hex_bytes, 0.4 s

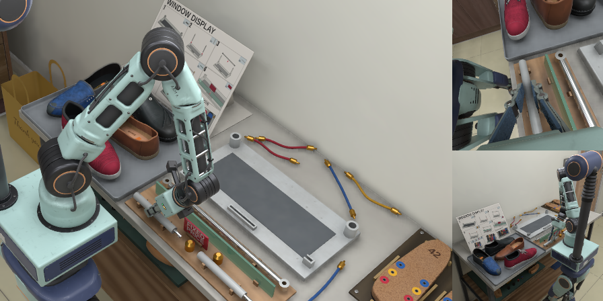R -63 1338 1175, -41 81 43, 72 0 69, 19. Base. Camera 1380, 7 68 73, 100 -10 0

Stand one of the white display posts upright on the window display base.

9028246A58177BC7EEFFF800800800
